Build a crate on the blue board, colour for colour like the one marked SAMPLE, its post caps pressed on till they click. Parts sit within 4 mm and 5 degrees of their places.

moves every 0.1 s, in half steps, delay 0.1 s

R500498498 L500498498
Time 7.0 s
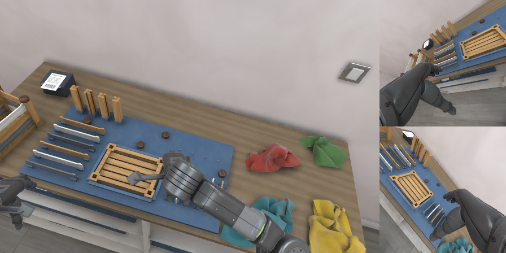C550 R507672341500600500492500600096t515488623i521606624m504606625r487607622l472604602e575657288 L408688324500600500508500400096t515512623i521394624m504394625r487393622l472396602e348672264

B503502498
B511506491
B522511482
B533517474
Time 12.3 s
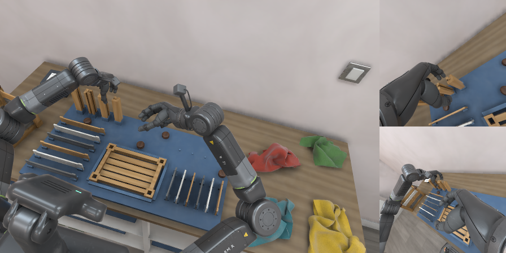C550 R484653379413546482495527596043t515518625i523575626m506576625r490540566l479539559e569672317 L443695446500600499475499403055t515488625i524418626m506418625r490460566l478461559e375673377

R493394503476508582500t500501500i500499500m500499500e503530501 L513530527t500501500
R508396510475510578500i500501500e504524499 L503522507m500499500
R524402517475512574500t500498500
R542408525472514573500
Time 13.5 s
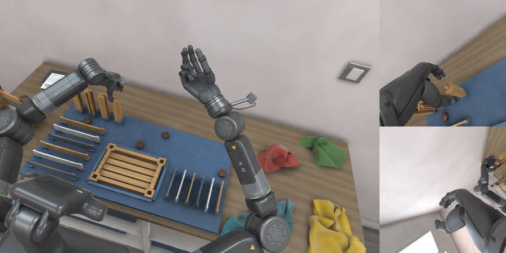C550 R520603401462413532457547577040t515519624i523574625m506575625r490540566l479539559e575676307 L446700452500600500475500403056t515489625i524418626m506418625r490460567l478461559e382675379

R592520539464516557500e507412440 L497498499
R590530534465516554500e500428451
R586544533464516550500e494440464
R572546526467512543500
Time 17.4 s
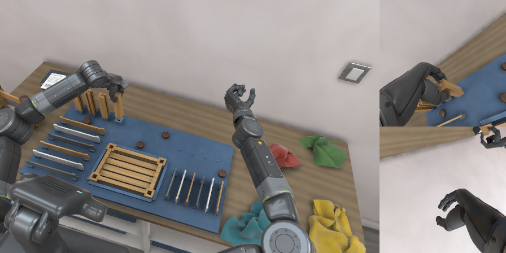C550 R570649415557491581426537556019t515530624i524564625m506564625r490540566l479539559e569636285 L450698445499600500474500403024t515474624i524436625m506436626r490459558l478459552e381674379

R505562481469506531500e513520501 L528496440r499499499l500499499
R500584466458508542500t500499501i500502501e530550501 L538496416
R491600448448506548500e539572502 L548498398
R482604432443506552500e537576503 L552498392
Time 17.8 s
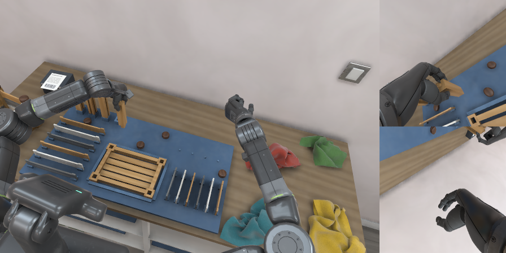C550 R571664410560523577421532552022t515528624i524566625m506566625r490540566l479539559e572641285 L456697432499600501474500403024t515474624i524436625m506436626r490458556l478458551e380674379

R472592423440504551500e528562500 L552496392
R464580418440502549500e515538501 L552498390
R457562412441498547500e507518497 L550498391
R449550402441496547500e506512493 L550498391e550484502
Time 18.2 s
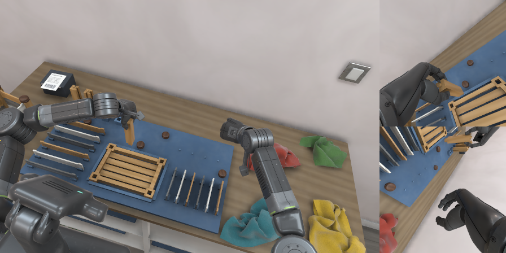C550 R566687394544572554412522542022t515529624i524566626m506566625r490540566l479539559e578654284 L468697409499600501474501403024t515474624i524436625m506436626r490458556l478458551e385673379

R449536395440494545500 L550496391e552464497
R451522395441492542500e508524499 L552498390e554438490
R457508405448490537500 L552498390e559424481
R473500429461490526500e503508501 L549498393e561414470
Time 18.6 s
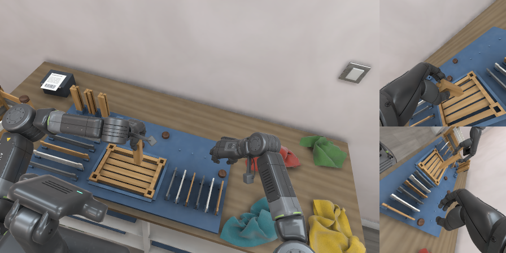C550 R554696371514597519405507531022t515529624i524566626m506566625r490540566l479539559e580657282 L479697385499600501474501403024t515474624i524436625m506436626r490458556l478458551e397665378

R483494455476494516500e501506502 L543502402e564430471
R490496480488498507500 L535516418e562470478
L526526440
L512530470
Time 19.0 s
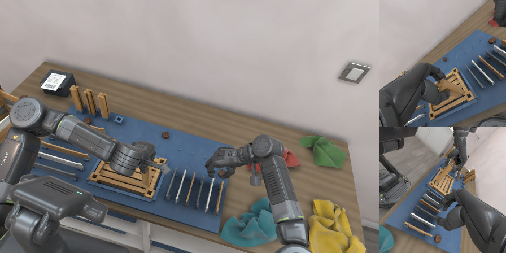C550 R550697360500600501403500525022t515529624i524566626m506566625r490540566l479539559e580660282 L489699365499600501474501403024t515474624i524436625m506436626r490458556l478458551e410652373

L500526489
L497512497
R497496497
hold
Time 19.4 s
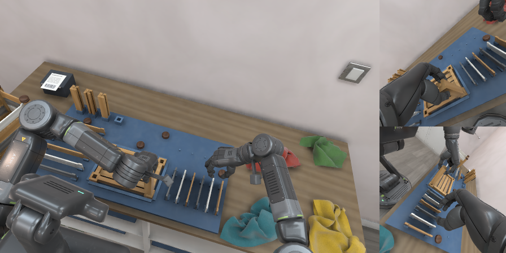C550 R550697360500600500403500525022t515529624i524566626m506566625r490540566l479539559e580660283 L490705361499600500474500403024t515474624i524436625m506436626r490458556l478458551e414654373

L499498498
hold
R497500499
R497512499 L498500501498502501500
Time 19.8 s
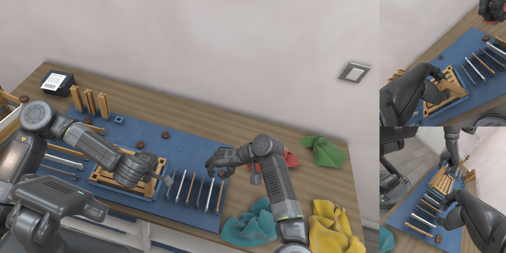C550 R550697360500600500403500525022t515529624i524566626m506566625r490540566l479539559e580660282 L491705361499600500474500403024t515474624i524436625m506436626r490458556l478458551e414654373

R497530499 L500502504
R498552501 L500506504
R498572501e507522495 L498508501
R497588499e508532499 L497512499
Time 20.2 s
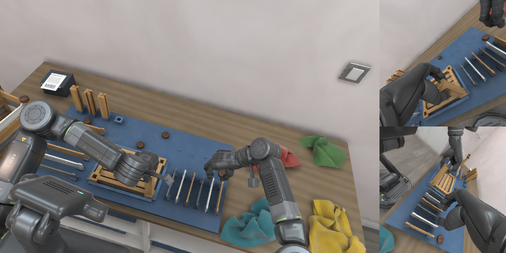C550 R550703360500600500403500525022t515529624i524566626m506566625r490540566l479539559e581662282 L491706362499600499473499404024t515474624i524436625m506436626r490458556l478458551e414655373

R497596497 L497516497
R497592497 L497520497
R497576499 L497516499
R497554499 L497514499
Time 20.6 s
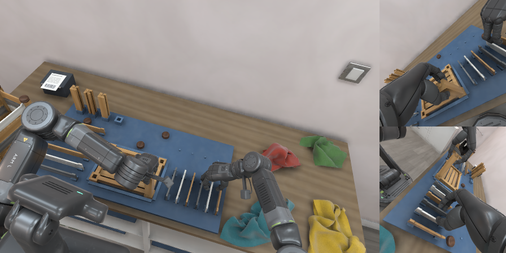C550 R550723360500600499403500525022t515529624i524566626m506566625r490540566l479539559e582669282 L491709362499600499473499404024t515474624i524436625m506436626r490458556l478458551e414657374

R497536499 L497508499
R497518499 L497502499
L497500499
hold
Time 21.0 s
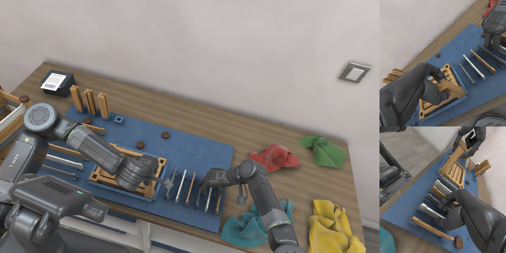C550 R550732360500600500403500525022t515529624i524566626m506566625r490540566l479539559e583672283 L491712362499600499473499404024t515474624i524436625m506436626r490458556l478458551e414658374

hold
hold
hold
R499496498
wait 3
L497498499t500493499i500504500m500504499
Lt500499500i500501500m500501500
Lt500501500i500499500m500499500
L497494499t500501500i500498500m500498500
L497476497t500501500i500497500m500497500
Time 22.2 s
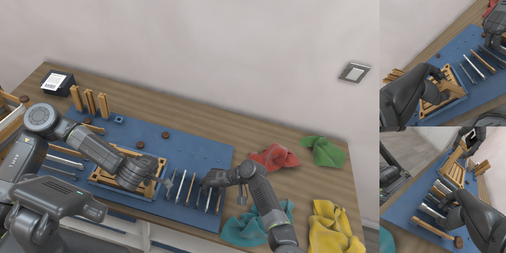C550 R550732360500600500403500525022t515529624i524566626m506566625r490540566l479539559e583672283 L491712362499600499473499404026t515476625i524435626m506435626r490458556l478458551e414658374

L496454500t500502500i500497500m500497500
L489432511t500507500i500492500m500491500r500501502l500501501
L476422526t500512500i500487500m500487500r500502506l501502505
L451442557i500487500m500487500r500501506l500501503
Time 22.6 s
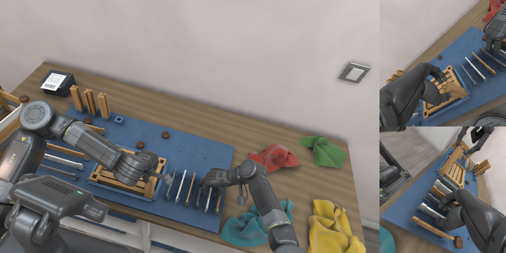C550 R550732360500600500403500525022t515529624i524566626m506566625r490540566l479539559e583672283 L491705362499600499473499404031t515477625i524432626m506432626r490458556l478458551e412654373

L432472584m500492499l501502505e406500513
R498498501 L421492599r500500502l501501504
L419496600r500500502
L420498598r500500502l500500502
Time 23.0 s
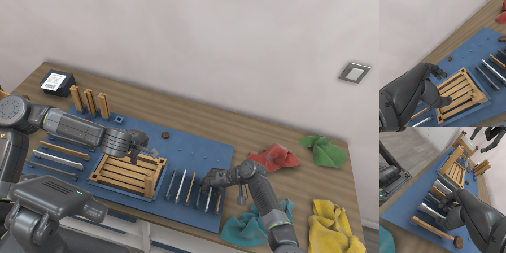C550 R550732360500600500403500525022t515529624i524566626m506566625r490540566l479539559e583672283 L480696376499600499473499404055t515488625i524418626m506418625r490459562l478460556e394653375

L422498597r500500502l500500502
L421498599r500500502
L421500599e429520489
R497498499 L419498600e435520487
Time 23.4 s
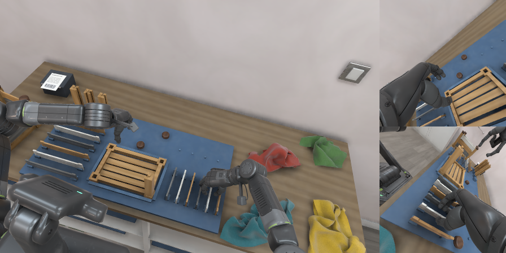C550 R550732360500600500403500525022t515529624i524566626m506566625r490540566l479539559e583672283 L461696400499600499473499404056t515489625i524418626m506417625r490460565l479461560e376660375

L419498600501498497500e446518487
L420498598
L420496598
L421498599
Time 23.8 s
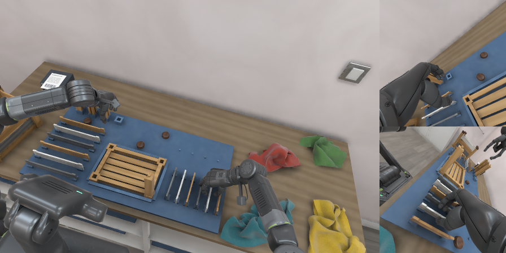C550 R550732360500600500403500525022t515529624i524566626m506566625r490540566l479539559e583672283 L444696422500600499474499403056t515489625i524418626m506417625r490460566l479461560e364664372

L419498600
L419498600
L422498597e508502503
L431502587
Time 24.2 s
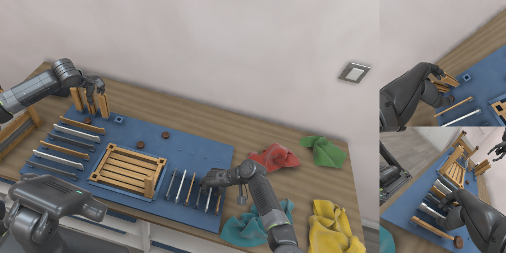C550 R550732361500600500403500525022t515529624i524566626m506566625r490540566l479539559e583672283 L427696444500600499474499403056t515489625i524418626m506417625r490460566l479461560e362667372

L444506571
L465518543
L484524519
L495518504
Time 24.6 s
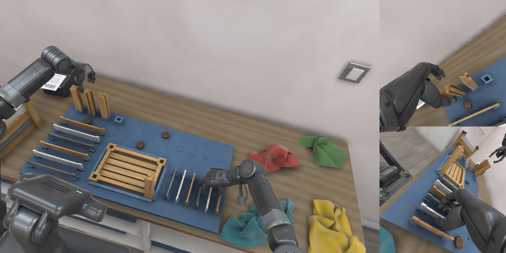C550 R550732361500600500403500525022t515529624i524566626m506566625r490540566l479539559e583672283 L415698459500600499474499403056t515489625i524418626m506417625r490460566l479461560e365668374

hold
L499498498502500499500
hold
L499500498t500498500i500502500m500502501
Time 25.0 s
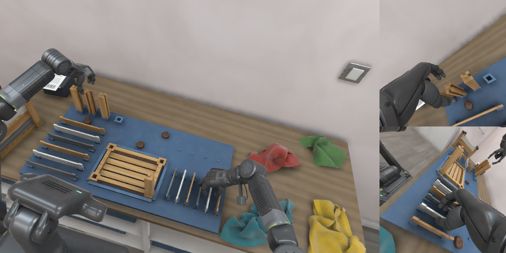C550 R550732360500600500403500525022t515529624i524566626m506566625r490540566l479539559e583672282 L415700460500600499474499403056t515489625i524418626m506417625r490460566l479461560e365670374

L499510498502498499500t500492500i500508500m500508501
L499524498t500489500i500511500m500512500
L499536498t500489500i500513500m500513500
L499542498t500489499i500514499m500513499
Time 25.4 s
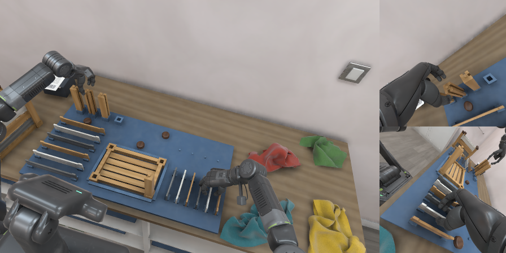C550 R550732361500600500403500525022t515529624i524566626m506566625r490540566l479539559e583672283 L415702460500600500475500403047t515485625i524423626m506422626r490460566l479461560e364671374

L499536498t500489500i500512500m500512500
L499526498t500490500i500506500m500506500
L499512498t501498499i499501499m500500499
Lt501494497i499502498m500501498r500500499l500500498
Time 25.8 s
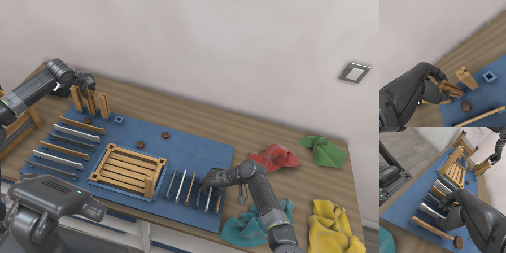C550 R550732361500600500403500525022t515529624i524566626m506566625r490540566l479539559e583672283 L415710460500600501475501403024t514475626i524436626m506436626r490460566l479461560e362675374

Lt502490496i499505498m500504497r500500497l501500497
Lt502489497m500505498
Li499507499r500500497l501499497
Lt501490498m500505499r500500497
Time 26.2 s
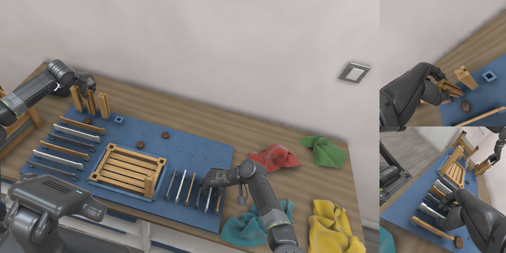C550 R550732361500600500403500525022t515529624i524566626m506566625r490540566l479539559e583672283 L415711460500600500475500403023t515474624i524436625m506436625r490460564l479461557e362675374

R499500498t500503500i500496500m500498500 Ll500500498
R499514498t500505500i500494500m500496500 L497498499i499506498r500500497l500500498
R499528498502500499500t500505500i500494500 L497492499
R499532498t500505500i500494500m500496501 L499474498r500499497l500499498
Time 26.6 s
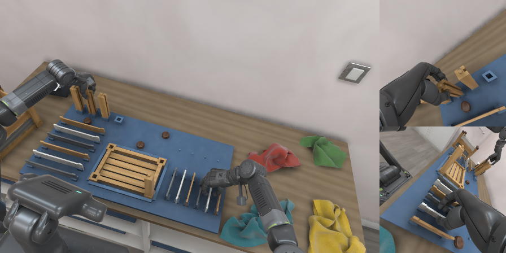C550 R550734361500600500403500525017t515531624i524562626m506564625r490540566l479539559e583672283 L415711460500600500475501403023t515474624i524436626m506436625r490460560l479460555e362675374

R499528498t500504500i500494500m500496501 L500454494502502499500
R499516496t500505500i500494500m500495500 L502436478502510499500t501489497r500499498l500499498e493470494
Rt500505500i500493500m500494500 L506432455500520500500
Rt500501500i500498500m500494500 L509452419500536500500
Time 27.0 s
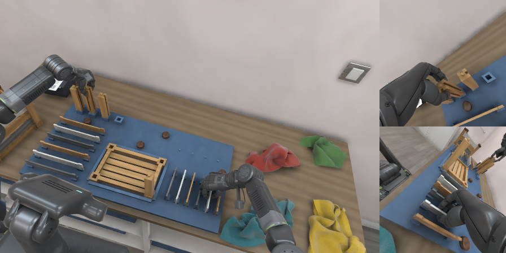C550 R550740361500600500403500525006t515536625i524556626m506559626r490540566l479539559e583674283 L415704459500600501472501404023t515474624i524436625m506436625r490459558l478459552e362672373

Ri499499499m500494500 L515482389500552500500t501489498r500499499l500499499
Rt500504499i499494498m500499499 L516496376498558501500
Rt501510497i499492498m500498498r500500498l500500499 L524498375498560501500e447512467
Rt501515495i498491497m500497497r500500497l500500497 L539500380498562501500e462506474
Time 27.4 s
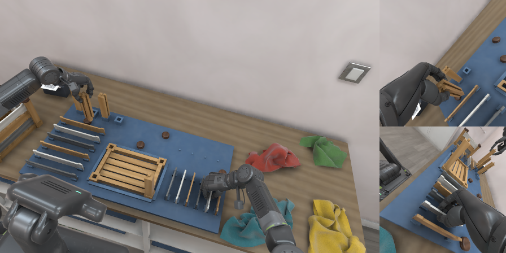C550 R550740360500600501403500525004t515536625i524554626m506554626r490540566l479539559e583674283 L418698438500600501442501418023t515474624i524436625m506436625r490458556l478458551e350672366

Rt501515495m500495497l501500497 L557500386498562501500
Ri497491497r500500497 L579498405497558499500
Rr500500497l501501498 L600498425497554499500
Rl501500498 L616500444498548501500
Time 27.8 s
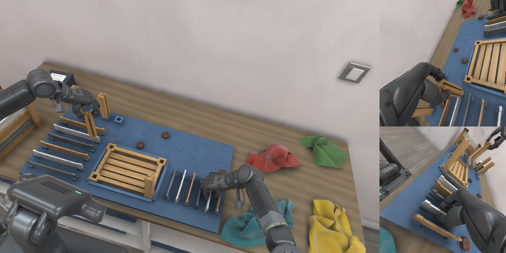C550 R550740360500600501403500525001t515538625i524554626m507554625r490540563l479539557e583674283 L430698415500600501413501451023t515474624i524436625m506436625r490458556l478458551e346673364

Rr500500497l500500498 L622500461498542501500e585492547
Rl500500498 L624498471499538498500
L625496473499536498500
Rr500501497l500501498 L623498474500534500500
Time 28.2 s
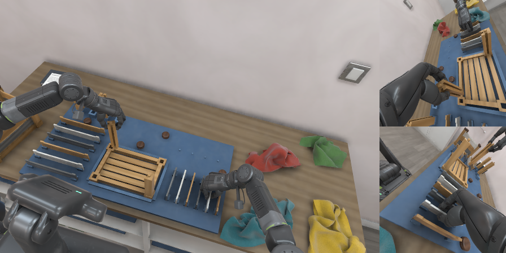C550 R550740360500600500403500525001t515538625i524554627m507554625r490540560l479540554e583674283 L452698407499600500403500478023t515474624i524436625m506436625r490458556l478458551e363672374

L623498474500536500500e615496524
Re499492503 L621498475501536497500e620494516
Rr500501499l500501499 L617498474501534497500e625498507
L603508477500530500500e613504497
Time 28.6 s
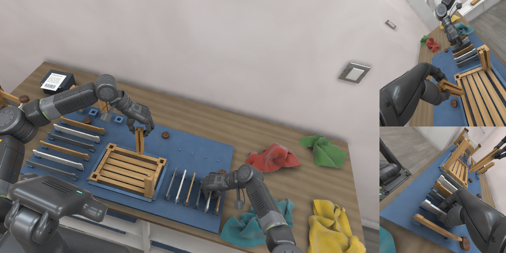C550 R550740360500600500403500525001t515538625i524554627m507555625r490541557l479541552e583674283 L482698401500600500400500508023t515474624i524436625m506436625r490458556l478458551e389672379

L581520482502524499500e592508494
Rm499495498r499501499 L547530488502514499500
L518532495
L500520500
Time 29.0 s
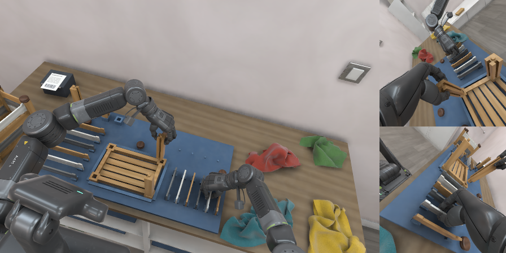C550 R550740360500600501403500526001t515538625i524554627m507555625r490541557l478542551e583673283 L500702397499600500403499525023t515474624i524436625m506436625r490458556l478458551e408673379

hold
hold
hold
L499498498499502498500
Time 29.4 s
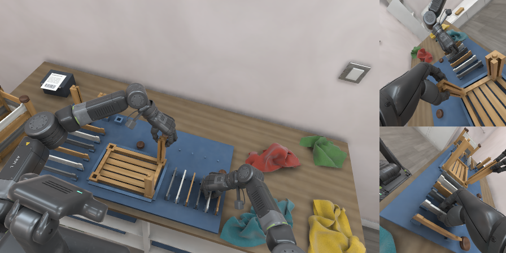C550 R550740360500600501403500525001t515538625i524554627m506555625r490542556l478542551e583673283 L500705397500600501403499525023t515474624i524436625m506436625r490458556l478458551e408675379

R497496499 L501498497501504497500
R497490499 L501502497
R499482498 L501506497
R499474498 L499512498
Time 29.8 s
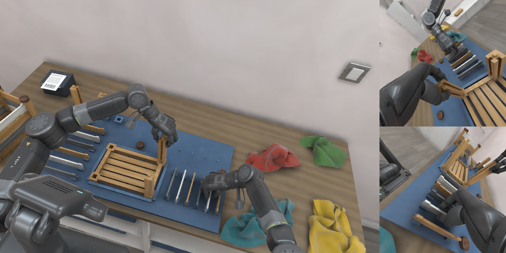C550 R550739360500600500403500525001t515538625i524554627m506555625r490542556l478542551e583673283 L501705397501600501404500527023t515474624i524436625m506436625r490458556l478458551e408675379

R497468499 L497516497
R497464499 L495518498
R497466499 L497518499
R497478499 L497514499
